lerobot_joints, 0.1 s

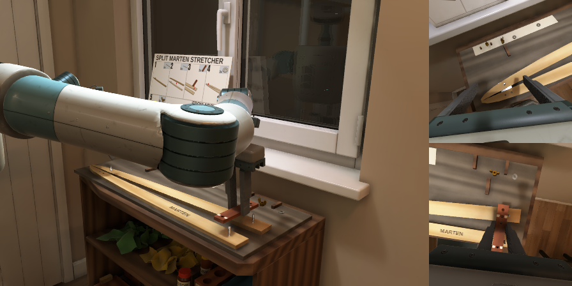R joints 69 74 -71 113 -99 87 37, 528 -457 70, 10 1 -99, 2 -100 -1, 29. L joints 56 36 -58 141 -130 109 68, 510 131 96, 45 -12 -88, -26 -97 0, 128. Torso joints 711. Base. Camera -118 -1000 453, 69 68 -25, 70 -71 1
{"right_j1.pos": 69.3, "right_j2.pos": 73.8, "right_j3.pos": -70.8, "right_j4.pos": 113.4, "right_j5.pos": -99.0, "right_j6.pos": 86.5, "right_j7.pos": 37.4, "right_grip.pos": 23, "left_j1.pos": 55.9, "left_j2.pos": 35.6, "left_j3.pos": -57.7, "left_j4.pos": 140.6, "left_j5.pos": -129.8, "left_j6.pos": 109.3, "left_j7.pos": 67.6, "left_grip.pos": 100, "t1.pos": 711.2, "forward.pos": 0.0, "left.pos": 0.0, "turn_left.pos": 0.0}

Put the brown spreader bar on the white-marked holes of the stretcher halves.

{"right_j1.pos": 69.6, "right_j2.pos": 73.4, "right_j3.pos": -70.9, "right_j4.pos": 112.3, "right_j5.pos": -98.7, "right_j6.pos": 87.5, "right_j7.pos": 36.1, "right_grip.pos": 0, "left_j1.pos": 55.9, "left_j2.pos": 35.6, "left_j3.pos": -57.7, "left_j4.pos": 140.6, "left_j5.pos": -129.8, "left_j6.pos": 109.3, "left_j7.pos": 67.6, "left_grip.pos": 100, "t1.pos": 711.2, "forward.pos": 0.0, "left.pos": 0.0, "turn_left.pos": 0.0}
